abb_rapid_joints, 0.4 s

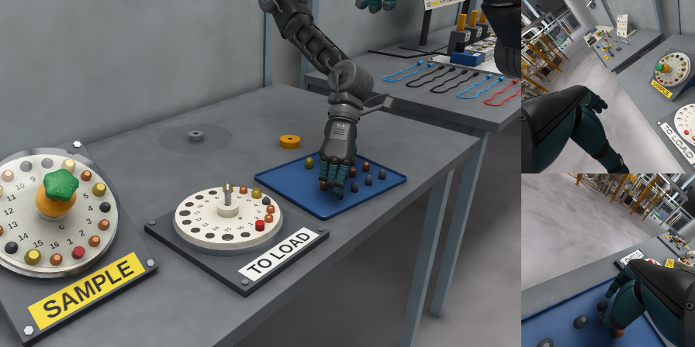R joints 5 39 -69 108 -15 -51 60, 302 -75 26, 1 -1 -100, 92 40 0, 16, tips 15 25 124, 15 69 126, 6 44 74, -10 40 66. L joints 27 -7 -20 122 -11 -115 15, 499 94 436, 0 0 -100, -100 0 0, 96, tips 15 12 123, 21 -106 124, 4 -106 125, -13 -107 122. Torso joints 562. Base. Camera 1038 378 507, -65 -60 -47, -68 73 1
T_ROB_R: MoveAbsJ [5.4,38.9,-69.2,108.3,-14.6,-50.6,60.3], vmax, fine, tool0;
T_ROB_R: g_MoveTo 16.1;
T_ROB_R: Set_thumb [14.9,25.3,124.4];
T_ROB_R: Set_index [14.8,69.2,125.8];
T_ROB_R: Set_middle [6.4,43.7,74.0];
T_ROB_R: Set_ring [-10.2,40.0,66.0];
T_ROB_L: MoveAbsJ [27.0,-6.9,-20.5,122.2,-10.9,-114.8,14.6], vmax, fine, tool0;
T_ROB_L: g_MoveTo 96.0;
T_ROB_L: Set_thumb [15.1,12.0,123.1];
T_ROB_L: Set_index [21.1,-105.7,124.2];
T_ROB_L: Set_middle [4.0,-106.2,125.3];
T_ROB_L: Set_ring [-12.5,-106.9,121.5];
Set_torso [561.8];
Set_base [0.0,0.0,0.0];

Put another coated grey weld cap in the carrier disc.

T_ROB_R: MoveAbsJ [5.3,38.9,-69.2,108.1,-14.8,-50.3,60.5], vmax, fine, tool0;
T_ROB_R: g_MoveTo 10.6;
T_ROB_R: Set_thumb [14.9,30.3,124.4];
T_ROB_R: Set_index [14.8,62.2,125.8];
T_ROB_R: Set_middle [6.2,43.3,73.7];
T_ROB_R: Set_ring [-10.2,40.0,66.1];
